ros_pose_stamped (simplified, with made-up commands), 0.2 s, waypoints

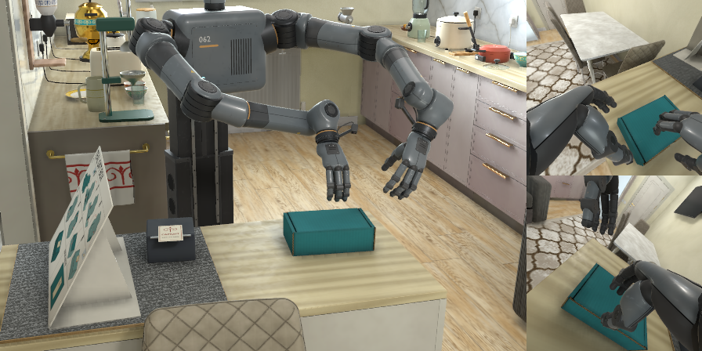R 528 147 1003, 6 -2 -100, 95 -31 7, 46, tips 17 16 124, 26 78 125, 6 78 125, -15 78 121. L 640 227 1068, -48 -37 -80, -84 45 30, 83, tips 17 3 123, 28 -96 125, 6 -97 125, -17 -97 121. Base. Camera 1988 -835 1686, -84 43 -34, 46 89 0
right_pose: {position: {x: 0.5279, y: 0.1469, z: 1.0035}, orientation: {x: 0.810, y: 0.585, z: 0.020, w: 0.026}}
right_gripper: {position: 0.0457}
right_thumb: {thumb_x: 0.0168, thumb_y: 0.0156, thumb_z: 0.1238}
right_index: {index_x: 0.0264, index_y: 0.0780, index_z: 0.1249}
right_middle: {middle_x: 0.0056, middle_y: 0.0777, middle_z: 0.1247}
right_ring: {ring_x: -0.0154, ring_y: 0.0782, ring_z: 0.1207}
left_pose: {position: {x: 0.6402, y: 0.2268, z: 1.0684}, orientation: {x: 0.525, y: -0.790, z: 0.022, w: 0.315}}
left_gripper: {position: 0.0833}
left_thumb: {thumb_x: 0.0169, thumb_y: 0.0034, thumb_z: 0.1234}
left_index: {index_x: 0.0281, index_y: -0.0961, index_z: 0.1248}
left_middle: {middle_x: 0.0056, middle_y: -0.0968, middle_z: 0.1247}
left_ring: {ring_x: -0.0171, ring_y: -0.0967, ring_z: 0.1208}
base: {forward: 0.0000, left: 0.0000, turn_left: 0.000}

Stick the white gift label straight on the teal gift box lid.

right_pose: {position: {x: 0.5281, y: 0.1469, z: 1.0028}, orientation: {x: 0.810, y: 0.585, z: 0.020, w: 0.026}}
right_gripper: {position: 0.0694}
right_thumb: {thumb_x: 0.0167, thumb_y: -0.0133, thumb_z: 0.1218}
right_index: {index_x: 0.0291, index_y: 0.1056, index_z: 0.1236}
right_middle: {middle_x: 0.0056, middle_y: 0.0452, middle_z: 0.0803}
right_ring: {ring_x: -0.0127, ring_y: 0.0395, ring_z: 0.0715}
left_pose: {position: {x: 0.6396, y: 0.2270, z: 1.0681}, orientation: {x: 0.522, y: -0.792, z: 0.022, w: 0.316}}
left_gripper: {position: 0.0821}
left_thumb: {thumb_x: 0.0169, thumb_y: 0.0026, thumb_z: 0.1234}
left_index: {index_x: 0.0285, index_y: -0.0973, index_z: 0.1252}
left_middle: {middle_x: 0.0056, middle_y: -0.0965, middle_z: 0.1245}
left_ring: {ring_x: -0.0173, ring_y: -0.0963, ring_z: 0.1208}
